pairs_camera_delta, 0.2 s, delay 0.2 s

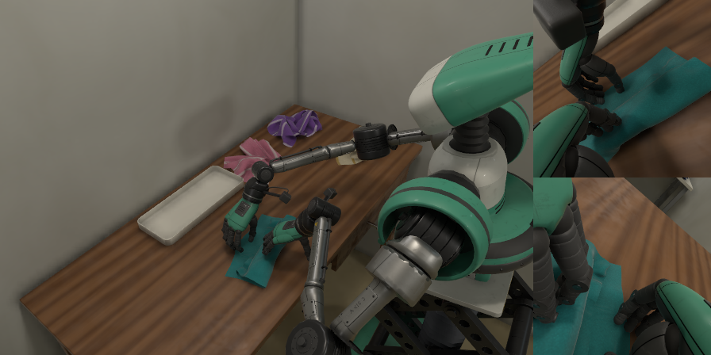R -63 192 1230, 4 78 63, -67 48 -56, 31, tips 16 24 125, 21 71 125, 4 70 125, -12 71 122, -27 72 109. L 64 205 1157, 8 80 60, 89 21 -40, 96, tips 15 12 123, 21 -106 124, 4 -107 125, -13 -107 122, -28 -103 103. Base. Camera 1708, -4 -78 -62

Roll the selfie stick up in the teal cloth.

R: position x=-8 y=+1 z=+9 rotation rx=+0.3 ry=+0.2 rz=-0.3 grip=+3 thumb thumb_x=-2 thumb_y=+0 thumb_z=-1 index index_x=-1 index_y=+3 index_z=+0 middle middle_x=-1 middle_y=+2 middle_z=+1 ring ring_x=+0 ring_y=+0 ring_z=+0 little little_x=+0 little_y=+1 little_z=+0 | L: position x=+0 y=+2 z=+2 rotation rx=-0.2 ry=+0.4 rz=-0.5 thumb thumb_x=+0 thumb_y=+1 thumb_z=+0 index index_x=+0 index_y=+1 index_z=+0 middle middle_x=+0 middle_y=+3 middle_z=+1 ring ring_x=+0 ring_y=+1 ring_z=+0 little little_x=+0 little_y=-1 little_z=-1 | base forward=+0 left=+0 turn_left=+0.0
